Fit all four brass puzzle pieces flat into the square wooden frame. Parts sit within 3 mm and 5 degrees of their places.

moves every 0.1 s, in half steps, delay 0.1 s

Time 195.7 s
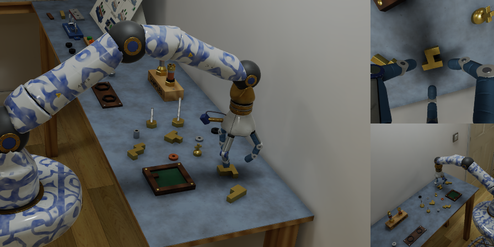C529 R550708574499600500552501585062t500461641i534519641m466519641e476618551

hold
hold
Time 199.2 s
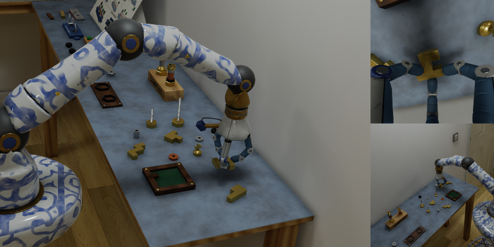C529 R546710574500600500536500593026t500475633i523514632m491506632e475617552

R431494492498428500500t500510494i488493493m511493491
R429496491498428500500
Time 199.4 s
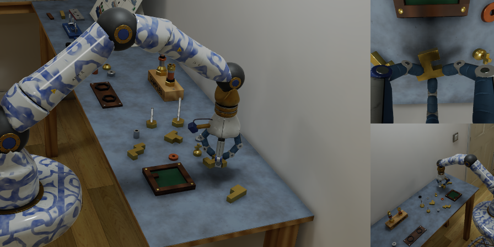C529 R538709573500600500511500599026t500475633i523514632m491506632e471611550

R429498489500430500500
R429498489500430502500
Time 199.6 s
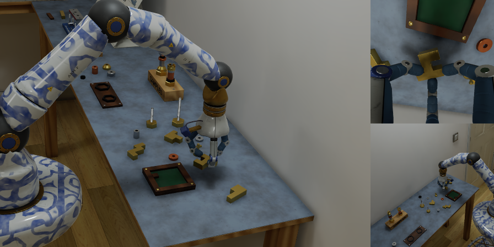C529 R533709573501600500491500600026t500475633i523514632m491506632e467605547

R431498490498428502500
R431498492498428500500
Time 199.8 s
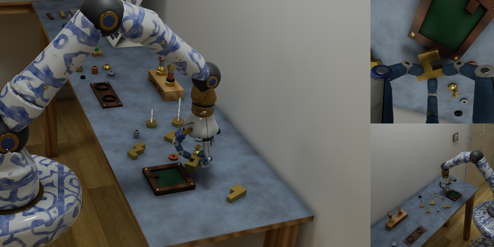C529 R523709571500600500460500592026t500475633i523514632m491506632e463601544

R429500491500428500500
R431502490500432502500
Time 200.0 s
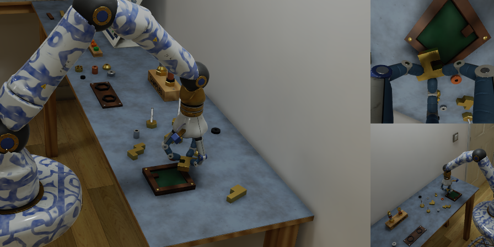C529 R516709571501600500437500578026t500475633i523514632m491506632e459597541

R443508491498442502500
R452512494498452502500
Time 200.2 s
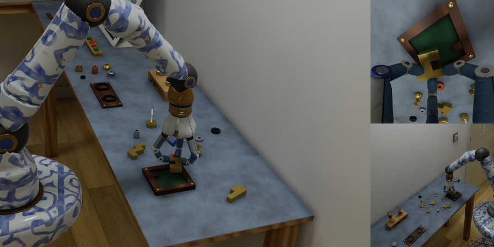C529 R509710570500600500421500561026t500475633i523514632m491506632e456594539

R466512498500466502500
R480510498500480500500
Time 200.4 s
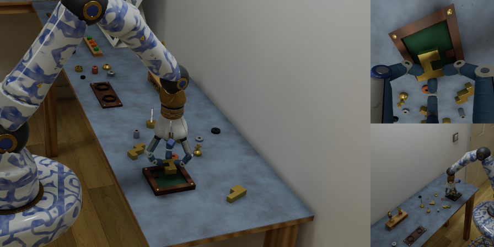C529 R504711569500600500412500547026t500475633i523514632m491506632e454593537

R492506497500490500500
hold
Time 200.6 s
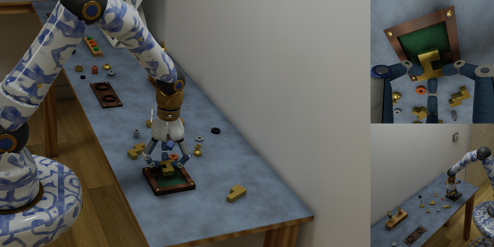C529 R503712569500600500409500542026t500475633i523514632m491506632e454592537

R500498500
hold
hold
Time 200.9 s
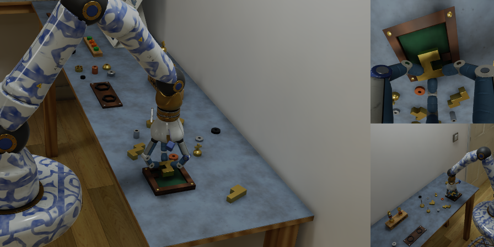C529 R503712569500600500409500541026t500475633i523514632m491506632e454592537

R500502498498500500500
R498508498496500500500
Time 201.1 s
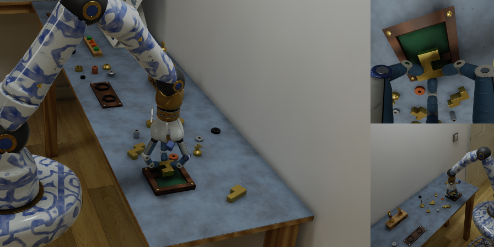C529 R503712569500600500409500541026t500475633i523514632m491506632e454592537

R498510500496500500500
R498508500
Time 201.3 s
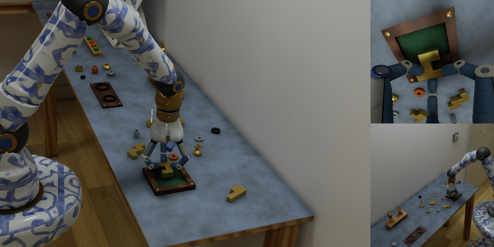C529 R502714569500600498409501541026t500475633i523514632m491506632e455593537

R500506502t500511493i487494493m510493492
R498506504
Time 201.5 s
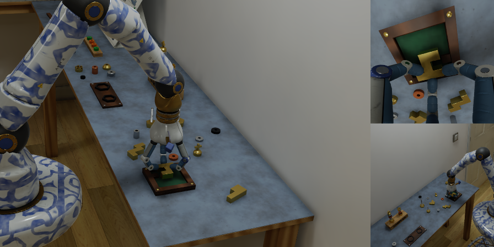C529 R502714569500600498409501541026t500475633i523514632m491506632e455593538

R496504503
R490502499
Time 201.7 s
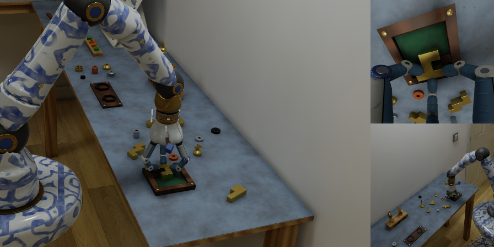C529 R502715569500600498409501541026t500475633i523515632m491506632e455594539

R488500497
R486500496
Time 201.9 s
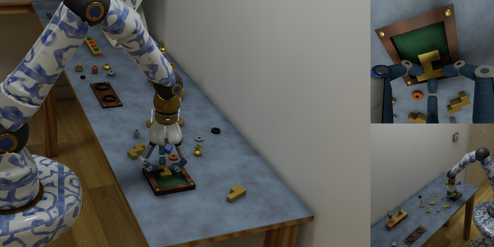C529 R502715569500600498409501541026t500475633i523515632m491506632e455593539

R486500496
R488500497
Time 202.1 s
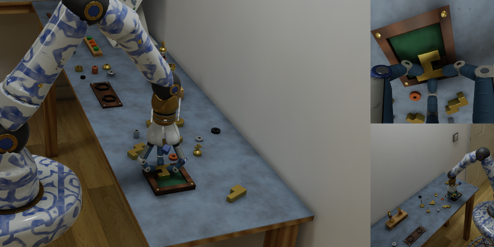C529 R500716568500600498409501541026t500475633i522515632m491506632e455593538

R488500497
R488500499
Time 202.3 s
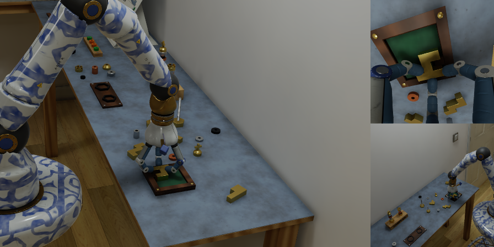C529 R499716568500600498409501541026t500475633i522515632m491506632e454593538

R490498499
hold
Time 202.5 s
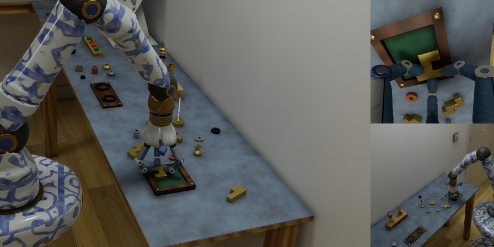C529 R498716567500600498409501541026t500475633i522515632m491506632e454592538

hold
Rt500506497i494496497m506497496
Rt500501500i499500500m501500500
R498494502t500499500i501500500m499501500
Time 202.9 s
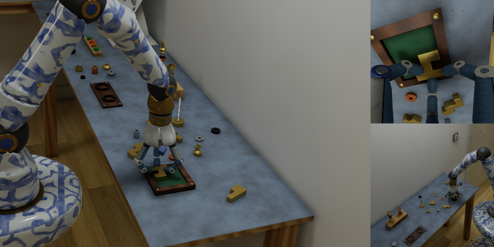C529 R498716567500600498409501541026t500475633i522514632m491505632e453592538

R498488502t500498500i502501500m498501500
R498478502t500498499i503502500m497502500
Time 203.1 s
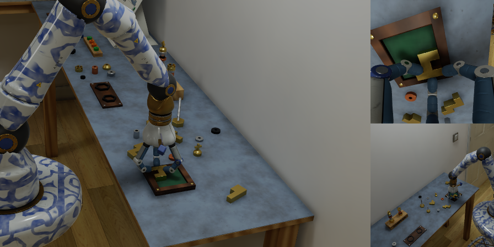C529 R498716568500600498409501541026t500474634i522514632m491506632e453592538

R501470506500498500500t500498499i503502500m497502500
R505464527500486500500t500494500i507504506m489506500
